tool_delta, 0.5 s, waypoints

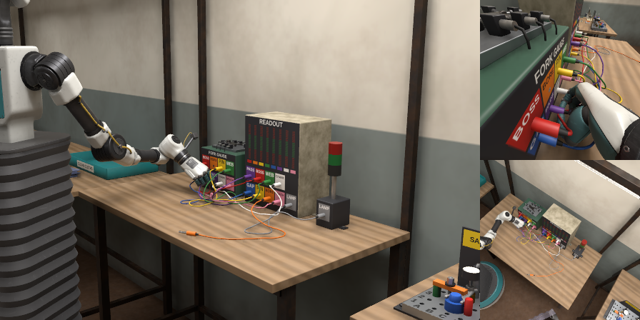R -121 555 2123, 41 85 33, 61 1 -79, 0, tips 14 37 106, 19 58 107, 6 45 62, -10 42 56, -22 42 51. Base. Camera 1435, 0 21 98, 100 0 0

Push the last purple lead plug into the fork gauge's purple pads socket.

R512497505501499499501t507526481i505476483m500500500r500499501l500500500 B500500500
